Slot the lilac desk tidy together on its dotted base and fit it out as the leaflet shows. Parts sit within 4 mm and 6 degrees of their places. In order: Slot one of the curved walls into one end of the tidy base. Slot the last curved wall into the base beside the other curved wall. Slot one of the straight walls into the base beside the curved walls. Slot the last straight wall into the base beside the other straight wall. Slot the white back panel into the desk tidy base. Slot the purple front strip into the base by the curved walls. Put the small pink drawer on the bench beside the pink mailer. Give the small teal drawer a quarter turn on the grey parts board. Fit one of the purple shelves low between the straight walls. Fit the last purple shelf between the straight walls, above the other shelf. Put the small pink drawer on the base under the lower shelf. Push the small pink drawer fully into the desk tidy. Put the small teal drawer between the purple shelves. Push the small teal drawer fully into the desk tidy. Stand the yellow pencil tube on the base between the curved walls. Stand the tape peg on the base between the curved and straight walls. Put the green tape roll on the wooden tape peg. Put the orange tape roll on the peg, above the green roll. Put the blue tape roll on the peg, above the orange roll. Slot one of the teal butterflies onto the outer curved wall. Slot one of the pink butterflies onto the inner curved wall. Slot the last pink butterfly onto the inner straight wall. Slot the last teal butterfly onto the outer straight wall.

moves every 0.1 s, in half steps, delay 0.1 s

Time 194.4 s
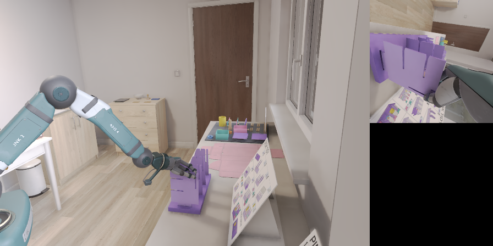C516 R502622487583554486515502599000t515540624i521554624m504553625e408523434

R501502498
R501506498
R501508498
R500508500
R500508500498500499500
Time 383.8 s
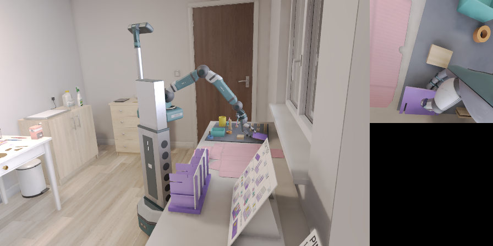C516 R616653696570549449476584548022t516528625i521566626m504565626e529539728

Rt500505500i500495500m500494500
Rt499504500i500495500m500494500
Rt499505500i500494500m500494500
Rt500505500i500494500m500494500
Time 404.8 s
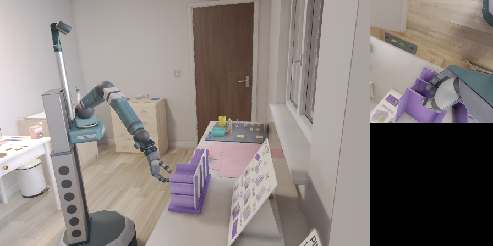C516 R474631508578514439482598499020t516529624i522564626m504564625e389544593

R500500500500500500500
hold
R500500500
hold
Rt499498500i500504500
Rt499483502i500521500m500512501
Rt499460498i500542495m499534499
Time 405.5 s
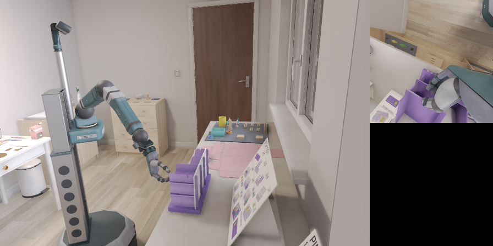C516 R473631508578513439482598499021t515529624i522565626m504564625e389543593

Rt500446487i500553485m500553490
Rt500454482i499543482m500546486
Rm500532485
Rt500490492i500509493m500515490
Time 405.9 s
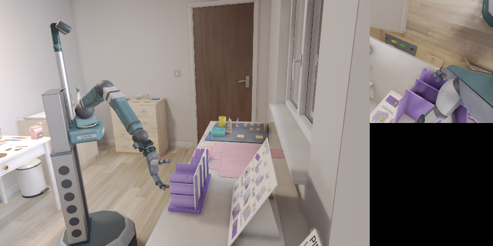C516 R473631508578513439482598499096t515475616i521621614m504616618e389543593

Rt500496496
hold
R495496494495494504500t500507506i500488510m500488510
R486488485485486511500t500512509i500488510m500488510
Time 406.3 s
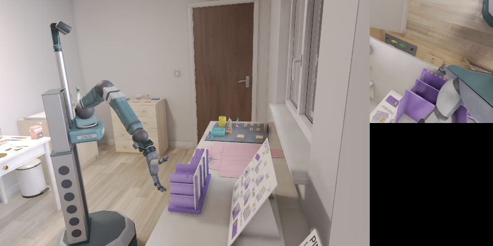C516 R473631508578513439482598499096t515464607i521630607m504630608e389543593

R477480474473476520500t501511508i500488509m500487509
R471474465463466528500t501508505i500489507m500489507
R467470460460464533500t500505503i500495503m500495503
R466468459459464534500t500504502i500495503m500495503
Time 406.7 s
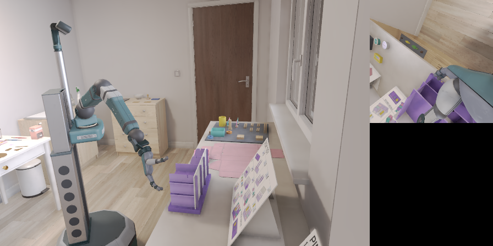C516 R470628505584514448472594481096t515475616i521617618m504617619e386542592

R465468460457464536500t500504502
R465468460459464537500t500504502i500499500m500500501
R467466460459464540500t500497498i500497501m500498501
R469466461459464540500i500500501m500500501
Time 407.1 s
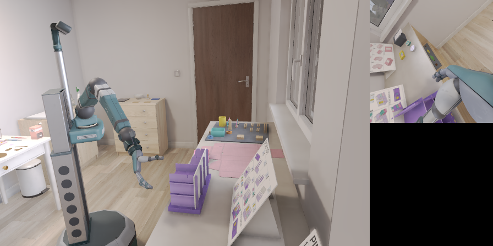C516 R462621496591527469459569440096t515482620i521610621m504611623e381539589

R469466461459466540500t500499500i500504498m500501499
R469468461461466541500t500504502i500501499m500500499
R471466462460466543500t500503502i500499500
R473466466462468544500t500503501
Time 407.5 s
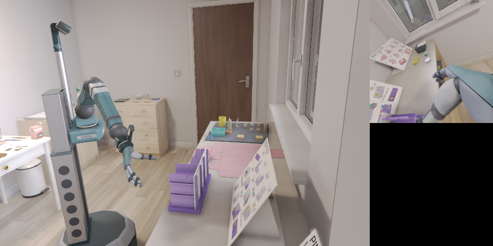C516 R456615489587545481461539416096t515480619i521612621m504611623e376538587

R475472470468472538500t500503501
R480478476474478530500t500501501m500501500
R487486484483486520500t500502500i500499500m500501500
R494494491491494509500t500502501i500498501m500500501
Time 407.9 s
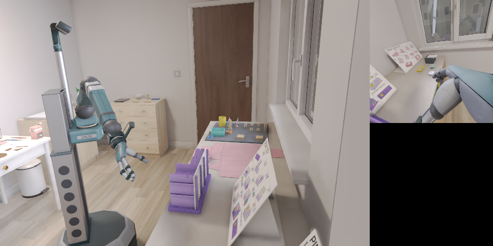C516 R449609481573567484477502403096t515484621i521610622m504610623e373537585

R498500499t500501500i500499500m501500500
Rt500501501m500499500
Rt500498500i500501500
B500500502
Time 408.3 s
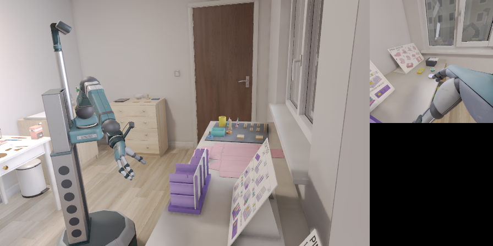C516 R448608480570569484480497402096t515485621i521609622m504610623e373537585

B500500507
B500500516
B500500525
R502500501 B500500532
